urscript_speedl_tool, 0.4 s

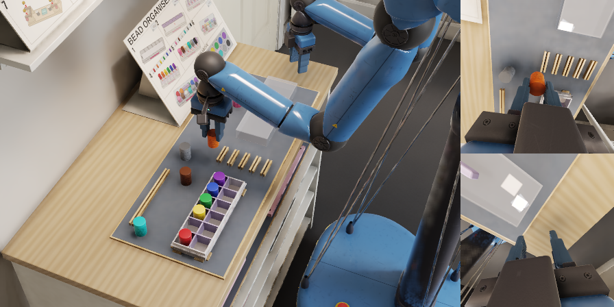R 195 1263 1572, 0 100 0, -37 0 93, 46. L -54 1233 1247, 1 100 1, 92 0 -40, 29. Base. Camera 1344, -1 72 69, 100 1 0

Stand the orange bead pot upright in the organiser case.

speedl(in_tool([0.000, 0.000, 0.000, 0.00, 0.00, 0.00]), a=5) # right
rq_move(130) # right
speedl(in_tool([-0.284, 0.063, 0.001, 0.00, 0.00, 0.00]), a=5) # left
rq_move(255) # left
set_base([0.000, 0.000, 0.000])
